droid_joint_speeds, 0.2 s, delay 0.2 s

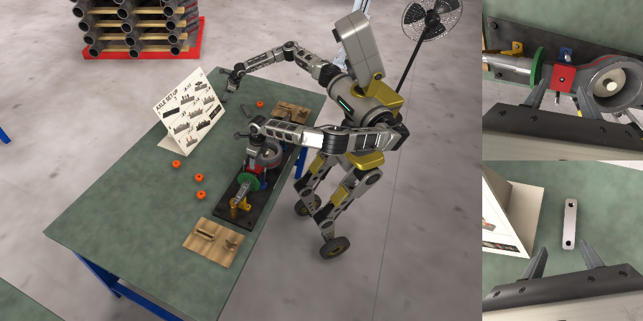R joints 91 83 -111 74 -104 48 23, 441 -648 893, 35 -31 -88, -42 -90 15, 61. L joints 106 6 -114 67 -66 77 9, 516 11 991, 1 0 -100, -73 -69 0, 58. Torso joints 426. Base. Camera 878 791 1933, -24 -63 -74, -94 35 1

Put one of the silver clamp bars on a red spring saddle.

[-0.30, -0.30, 0.11, -0.67, 0.56, -0.19, -0.09, 0.45, 0.01, 0.00, 0.01, 0.00, 0.01, 0.01, 0.00, 0.47, 0.000, 0.000, 0.000, 0.00]
